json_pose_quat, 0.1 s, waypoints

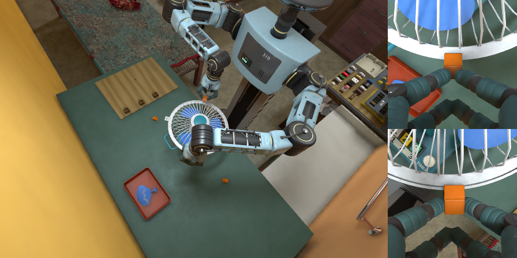R 329 -51 232, 2 -5 -100, 64 -76 5, 12, tips 19 -12 130, 19 16 130, -19 4 130, -19 -5 130. L 584 168 238, 3 -3 -100, -65 76 -4, 2, tips 18 10 129, 19 -9 129, -19 -5 128, -19 5 128. Base. Camera 776 299 971, -34 -28 -89, -79 60 11
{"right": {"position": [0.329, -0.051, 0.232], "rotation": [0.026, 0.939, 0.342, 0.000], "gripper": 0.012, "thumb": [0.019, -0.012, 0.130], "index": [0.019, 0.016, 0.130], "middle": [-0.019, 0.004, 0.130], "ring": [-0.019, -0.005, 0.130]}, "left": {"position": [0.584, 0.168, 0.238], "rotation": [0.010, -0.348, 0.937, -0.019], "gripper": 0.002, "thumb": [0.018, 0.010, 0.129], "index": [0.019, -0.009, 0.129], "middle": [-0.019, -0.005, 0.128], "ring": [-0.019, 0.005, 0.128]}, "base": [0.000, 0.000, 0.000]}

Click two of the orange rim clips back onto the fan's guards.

{"right": {"position": [0.328, -0.051, 0.229], "rotation": [0.024, 0.938, 0.345, 0.001], "gripper": 0.000, "thumb": [0.019, 0.016, 0.113], "index": [0.018, -0.028, 0.095], "middle": [-0.019, -0.037, 0.091], "ring": [-0.019, 0.035, 0.092]}, "left": {"position": [0.585, 0.167, 0.238], "rotation": [0.008, -0.343, 0.939, -0.016], "gripper": 0.000, "thumb": [0.018, -0.017, 0.112], "index": [0.019, 0.030, 0.097], "middle": [-0.019, 0.029, 0.098], "ring": [-0.019, -0.030, 0.098]}, "base": [0.000, 0.001, 0.000]}
